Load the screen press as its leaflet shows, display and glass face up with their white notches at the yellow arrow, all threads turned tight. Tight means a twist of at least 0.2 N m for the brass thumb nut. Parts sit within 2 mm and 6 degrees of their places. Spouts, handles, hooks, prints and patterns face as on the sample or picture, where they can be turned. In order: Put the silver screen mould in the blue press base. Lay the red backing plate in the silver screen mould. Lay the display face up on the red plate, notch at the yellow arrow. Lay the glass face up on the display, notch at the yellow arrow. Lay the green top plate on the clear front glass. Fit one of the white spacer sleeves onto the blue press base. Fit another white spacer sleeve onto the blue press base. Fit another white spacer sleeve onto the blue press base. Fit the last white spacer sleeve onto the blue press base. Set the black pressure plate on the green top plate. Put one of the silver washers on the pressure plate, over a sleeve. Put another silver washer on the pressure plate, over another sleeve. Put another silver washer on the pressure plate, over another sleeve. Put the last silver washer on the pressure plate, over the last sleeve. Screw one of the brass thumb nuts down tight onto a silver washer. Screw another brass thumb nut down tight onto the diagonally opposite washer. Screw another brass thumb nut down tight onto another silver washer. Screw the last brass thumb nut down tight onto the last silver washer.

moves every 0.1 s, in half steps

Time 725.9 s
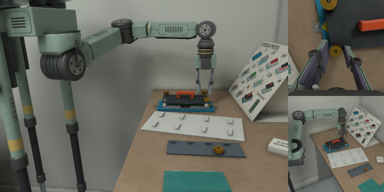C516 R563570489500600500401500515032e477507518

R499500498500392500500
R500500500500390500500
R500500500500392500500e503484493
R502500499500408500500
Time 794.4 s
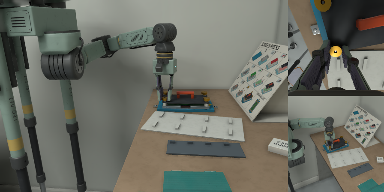C516 R519571473499600500591500459023e451524530

R500500500500564500500
R500500500500550500500e496492501
R500500500500492500500e500500500
hold
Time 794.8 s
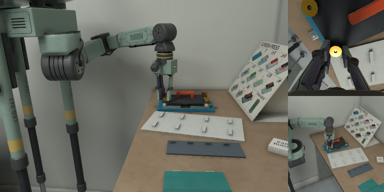C516 R519571473499600499584500445023e451522530

hold
hold
hold
R500500500500518500500
R500500500502536499500
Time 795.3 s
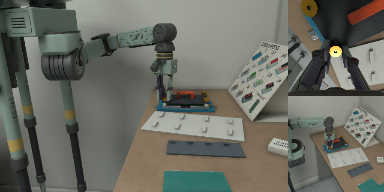C516 R519571473499600500579500439023e451522530

R500500500502542499500
R500500500500542500500
R500500500500536500500
R501500502500530500500
